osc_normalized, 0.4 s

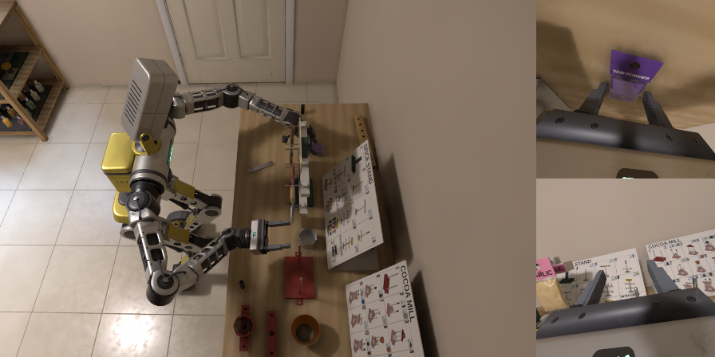R 531 -307 234, 97 -4 26, -4 -100 0, 72. L 676 224 21, 50 -2 -87, 5 100 0, 63. Base. Camera 509 -838 1402, -3 54 -84, 100 0 -4

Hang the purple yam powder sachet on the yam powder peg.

[0.000, 0.000, 0.000, 0.000, 0.000, 0.000, -0.32, -0.001, 0.001, -0.020, 0.000, 0.000, 0.000, -0.07, 0.000, 0.000, 0.000]
